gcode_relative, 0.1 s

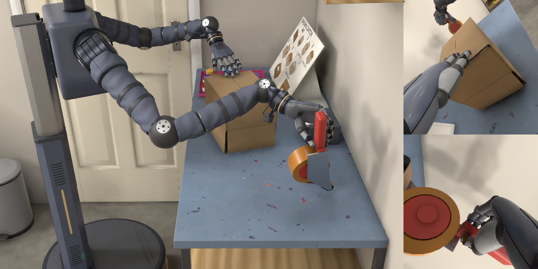R 558 -700 218, -17 -89 -42, 98 -20 3, 16, tips 17 29 124, 21 61 126, 4 60 125, -12 58 121, -27 56 109. L 565 -25 158, 8 -22 -97, 9 97 -21, 29, tips 55 -104 74, 27 -143 97, 4 -153 102, -18 -145 97, -39 -123 85. Base. Camera -130 -1658 889, 30 82 -49, 93 -36 -4

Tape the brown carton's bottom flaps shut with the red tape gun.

T1 G91 G1 X9.8 Y18.6 Z16.1 A0.4 B1.2 C5.1 S1.4
T2 G91 G1 X0.0 Y0.0 Z0.0 A0.0 B0.0 C0.0 S14.4
